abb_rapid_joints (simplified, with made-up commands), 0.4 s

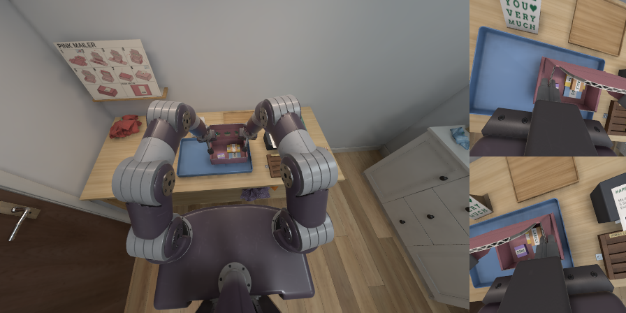R joints -11 36 36 79 -24 3 39, 570 -95 968, 44 7 -90, -6 -99 -10, 3. L joints -10 34 38 79 -29 2 43, 566 102 969, 44 -6 -89, 5 -99 9, 3. Torso joints 822. Base. Camera 11 -4 1683, 52 -3 -85, -6 -100 0
T_ROB_R: MoveAbsJ [-11.0,36.3,36.1,78.7,-23.6,2.6,39.0], v10, fine, tool0;
T_ROB_R: g_MoveTo 3.4;
T_ROB_L: MoveAbsJ [-10.3,34.4,38.3,78.5,-28.5,2.4,42.5], v10, fine, tool0;
T_ROB_L: g_MoveTo 3.3;
Set_torso [822.3];
Set_base [0.0,0.0,0.0];

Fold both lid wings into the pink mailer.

T_ROB_R: MoveAbsJ [-10.5,25.4,62.0,71.9,-3.8,-17.9,18.1], v300, fine, tool0;
T_ROB_R: g_MoveTo 0.1;
T_ROB_L: MoveAbsJ [-9.3,19.4,72.4,64.2,-8.3,-14.7,21.3], v400, fine, tool0;
T_ROB_L: g_MoveTo 0.0;
Set_base [-0.1,0.2,0.0];
